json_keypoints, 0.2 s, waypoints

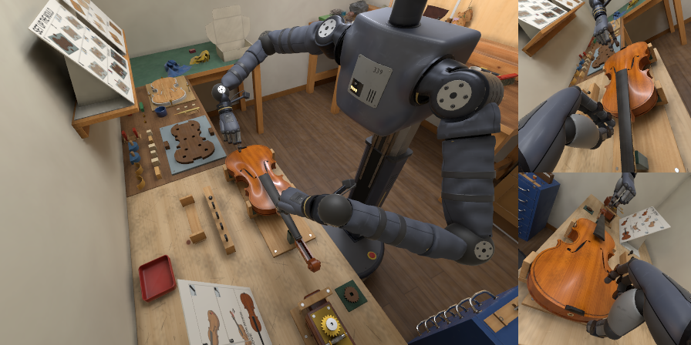R 444 -300 942, 1 17 -99, 18 97 17, 46, tips 15 6 124, 15 89 125, 6 44 74, -10 40 66, -22 39 59. L 432 114 981, 0 -21 -98, -30 93 -20, 0, tips 15 -42 124, 24 -50 125, 6 -50 125, -10 -41 60, -22 -40 55. Base. Camera 679 466 1610, -27 -63 -73, -89 44 -6
{"right": {"points": [442.9, -321.0, 1060.7, 438.3, -332.1, 936.8, 449.8, -268.6, 948.0], "thumb": [15.4, 5.9, 124.5], "index": [15.3, 89.3, 125.5], "middle": [6.2, 43.5, 74.5], "ring": [-10.1, 40.0, 66.0], "little": [-21.7, 38.7, 59.5]}, "left": {"points": [432.9, 139.5, 1098.1, 429.3, 123.6, 978.8, 435.4, 105.0, 982.7], "thumb": [15.1, -41.7, 124.0], "index": [23.7, -50.1, 125.2], "middle": [6.0, -49.9, 124.8], "ring": [-9.7, -41.2, 60.3], "little": [-21.6, -40.1, 54.6]}, "base": [0.0, 0.0, 0.000]}

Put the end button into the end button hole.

{"right": {"points": [472.1, -292.2, 1060.7, 465.1, -297.3, 938.7, 486.3, -254.6, 945.2], "thumb": [15.5, 19.0, 124.5], "index": [15.4, 77.8, 125.5], "middle": [6.2, 43.8, 75.1], "ring": [-10.2, 40.1, 65.7], "little": [-21.4, 38.7, 59.5]}, "left": {"points": [433.1, 139.8, 1097.9, 429.6, 123.9, 978.6, 435.7, 105.2, 982.6], "thumb": [15.1, -43.8, 123.2], "index": [22.8, -47.8, 125.3], "middle": [5.9, -48.1, 124.5], "ring": [-9.8, -41.3, 60.2], "little": [-21.3, -40.1, 54.6]}}
